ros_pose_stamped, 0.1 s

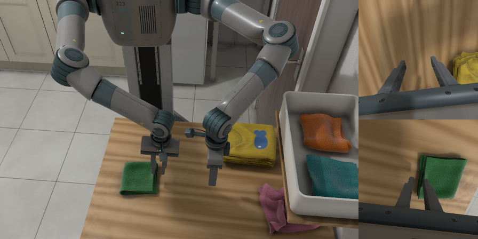R 612 94 64, -1 -10 -100, -2 -100 10, 25. L 669 289 129, 0 0 -100, -100 7 0, 66. Base. Camera 1388 198 1184, -68 -2 -74, -2 100 -1
right_pose: {position: {x: 0.6120, y: 0.0937, z: 0.0635}, orientation: {x: 0.999, y: -0.008, z: -0.003, w: 0.049}}
right_gripper: {position: 0.0249}
left_pose: {position: {x: 0.6690, y: 0.2888, z: 0.1292}, orientation: {x: 0.683, y: -0.731, z: -0.001, w: 0.002}}
left_gripper: {position: 0.0661}
base: {forward: 0.0000, left: 0.0000, turn_left: 0.000}

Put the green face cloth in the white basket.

right_pose: {position: {x: 0.6124, y: 0.0834, z: 0.0774}, orientation: {x: 0.999, y: -0.008, z: -0.004, w: 0.037}}
left_pose: {position: {x: 0.6682, y: 0.2867, z: 0.1288}, orientation: {x: 0.683, y: -0.731, z: -0.001, w: 0.002}}
